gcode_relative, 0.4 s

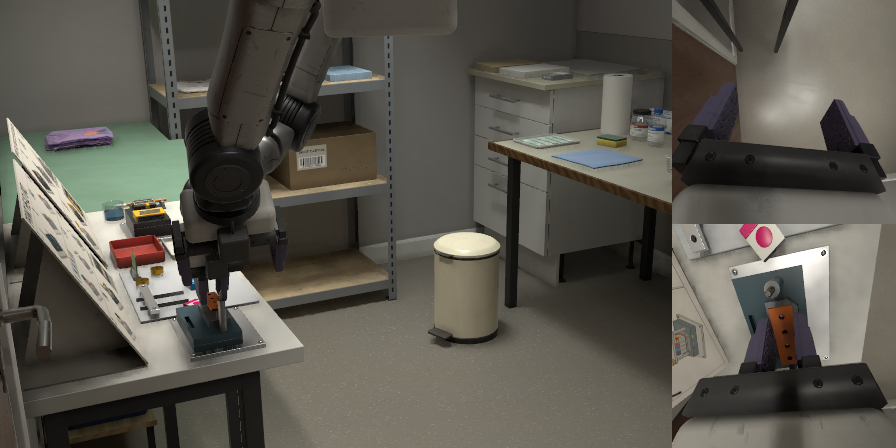R 307 -4 76, 12 -25 -96, -90 -43 0, 23. L 182 394 274, 12 -54 -83, -96 -29 5, 94. Base. Camera -18 1306 601, 8 -95 -30, -100 -7 -4

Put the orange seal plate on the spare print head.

T1 G91 G1 X0.0 Y-0.1 Z-9.1 A0.0 B0.0 C0.0 S0.0
